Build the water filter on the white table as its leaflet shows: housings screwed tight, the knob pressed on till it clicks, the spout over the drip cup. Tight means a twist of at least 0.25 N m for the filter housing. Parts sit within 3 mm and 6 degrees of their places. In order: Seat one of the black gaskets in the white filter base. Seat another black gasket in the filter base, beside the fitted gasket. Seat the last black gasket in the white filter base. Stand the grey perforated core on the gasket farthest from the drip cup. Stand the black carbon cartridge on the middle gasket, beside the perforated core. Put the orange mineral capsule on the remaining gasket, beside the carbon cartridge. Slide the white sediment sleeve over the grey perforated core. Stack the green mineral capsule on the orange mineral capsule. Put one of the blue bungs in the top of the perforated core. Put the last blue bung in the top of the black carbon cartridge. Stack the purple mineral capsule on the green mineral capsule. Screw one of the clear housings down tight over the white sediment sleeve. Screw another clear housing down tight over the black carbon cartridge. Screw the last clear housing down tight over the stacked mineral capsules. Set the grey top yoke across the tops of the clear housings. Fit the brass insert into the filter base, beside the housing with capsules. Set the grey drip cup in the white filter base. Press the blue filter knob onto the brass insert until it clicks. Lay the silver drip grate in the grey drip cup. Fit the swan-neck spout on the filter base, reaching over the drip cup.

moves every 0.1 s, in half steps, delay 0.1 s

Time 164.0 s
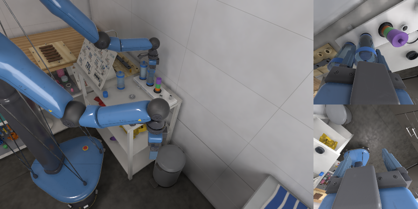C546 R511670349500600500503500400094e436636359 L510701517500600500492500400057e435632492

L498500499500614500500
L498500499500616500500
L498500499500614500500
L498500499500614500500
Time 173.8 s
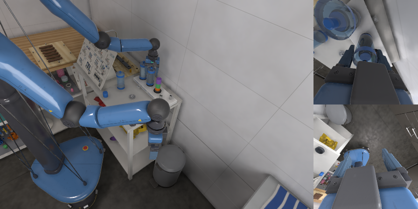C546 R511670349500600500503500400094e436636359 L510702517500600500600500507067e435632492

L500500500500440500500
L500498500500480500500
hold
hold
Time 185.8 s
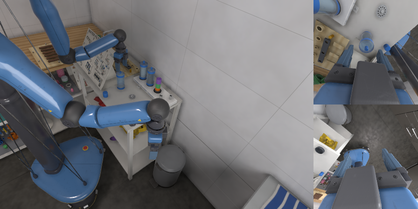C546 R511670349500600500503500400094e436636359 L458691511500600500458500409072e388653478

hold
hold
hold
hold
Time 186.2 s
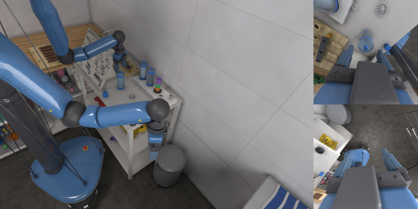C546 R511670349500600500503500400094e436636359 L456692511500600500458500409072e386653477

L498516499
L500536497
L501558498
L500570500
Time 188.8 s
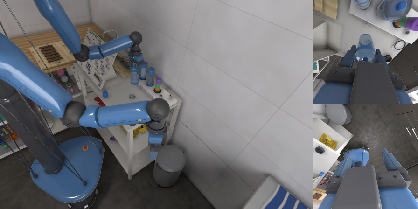C546 R511670349500600500503500400094e436636359 L483687502500600500584500445059e407648482

L544470487500412497500
L544470487500412497500
L544468487500412500500
L544468487500412500500
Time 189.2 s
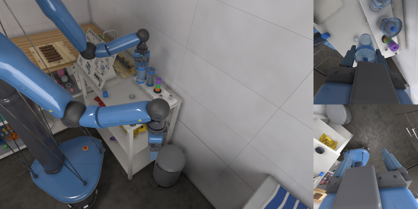C546 R511670349500600500503500400094e436636359 L493680499500600500599500511059e417645483

L547468486498414499500
L550468486498414499500
L551466487500416500500
L554464490500418500500
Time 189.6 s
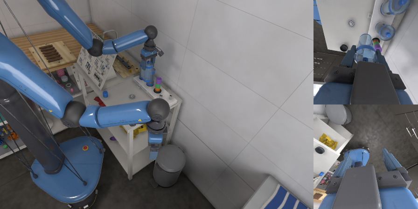C546 R511670349500600500503500400094e436636359 L504673496500600500571500570059e428639483

L556462494501420498500
L557462502501430498500
L557466512500444500500
L544484522498466499500
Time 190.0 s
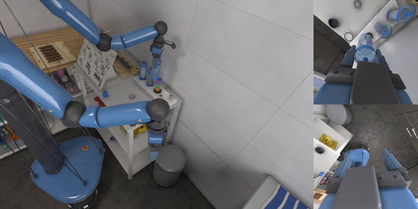C546 R511670349500600500503500400094e436636359 L517665496500600500522500598059e440630483

L531504525500486497500
L516516518
L507518508
L499512502500500500500
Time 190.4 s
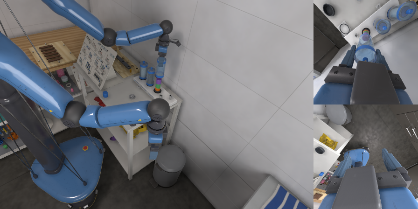C546 R511670349500600500503500400094e436636359 L523667500500600500511500599059e446623486

hold
hold
hold
L500500500
hold
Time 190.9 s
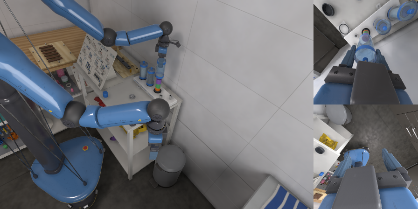C546 R511670349500600500503500400094e436636359 L523668500500600500511500599059e446623486

hold
hold
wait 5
L500512500
L500530500
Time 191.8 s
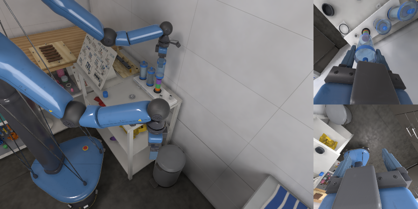C546 R511670349500600500503500400094e436636359 L523668500500600500511500599059e446623486

L497552500
L497570500
L500578500
L500578500
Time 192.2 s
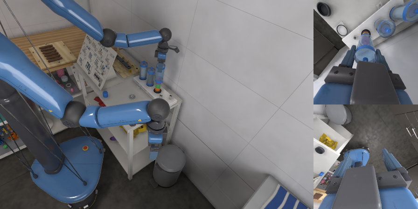C546 R511670349500600500503500400094e436636359 L523680500500600500511500599059e445624486

L500568500
L500554500
L500534500
L498520499501508498500
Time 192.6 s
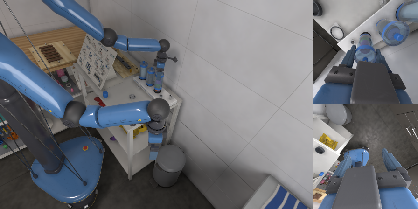C546 R511670349500600500503500400094e436636359 L523695500500600500511500599059e446623486

L500506500501548498500
L499500504502592501500
L500500503500610500500
L502500504500614500500
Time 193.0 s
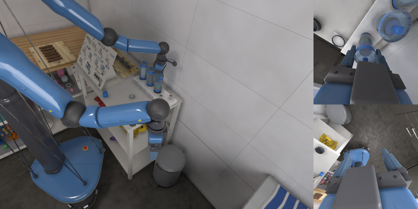C546 R511670349500600500503500400094e436636359 L524698500500600500547500589059e446622486

L502500504500614500500
L503500503500614500500
L503500503500614500500
L504500501500614500500
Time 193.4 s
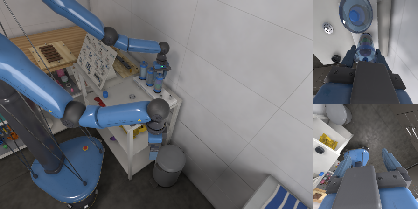C546 R511670349500600500503500400094e436636359 L524698500500600500598500520059e447622486

L504500501500614500500
L503500500500614500500
L503500500500614500500
L504500498500614500500
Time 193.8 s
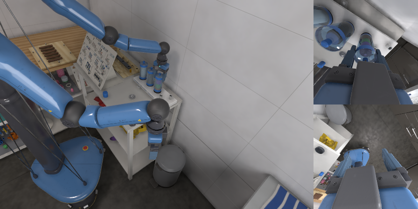C546 R511670349500600500503500400094e436636359 L524698500500600500578500437059e448621487

L503500497500616500500
L503500497500614500500
L501500496500614500500
L500500497500614500500
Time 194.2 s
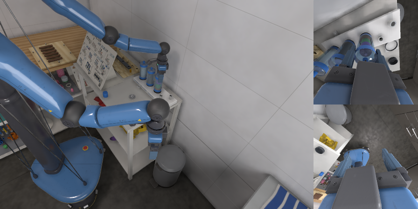C546 R511670349500600500503500400094e436636359 L524698500500600500501500400059e448620486

L500500497500614500500
L498500496500614500500
L498500496500614500500
L497500497500614500500
